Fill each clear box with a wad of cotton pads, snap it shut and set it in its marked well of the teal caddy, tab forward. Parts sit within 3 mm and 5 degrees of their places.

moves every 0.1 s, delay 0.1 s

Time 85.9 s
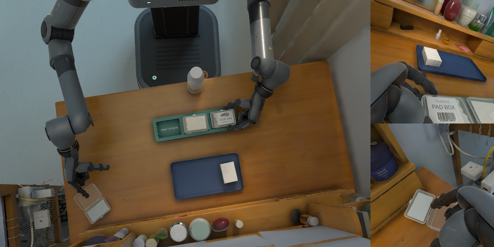C581 R427842256570564468436536432070t517488622i529605624m506544575r487540566e398825376 L541858309418556487477489597034t517489624i526422625m506455563r486457556e565836428

Lt500501500
Lt500502500i500499500
Lt500502500i500498500
Lt500505500i500494500m500500501r500500501
Lt500506500i501491500m500501505r500501505
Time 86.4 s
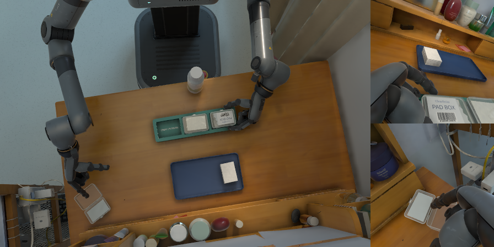C581 R427842256570564468436536432070t517488622i529605624m506544575r487540566e398825376 L541858309418556487477489597038t517492624i527420625m506455563r486457556e565836428

Lt500503500m500502507r500503507
Lm500501508r500502507
Lm500500506r500501505
Lr500500503
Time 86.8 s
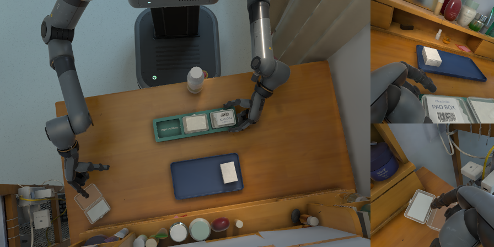C581 R427842256570564468436536432070t517488622i529605624m506544575r487540566e398825376 L541858309418556487477489597046t517496624i527412625m506457572r487460564e565836428

Lm500500502r500500502
hold
Lm500500501
L500498500
L497489499499501499500
L493480496498501498500
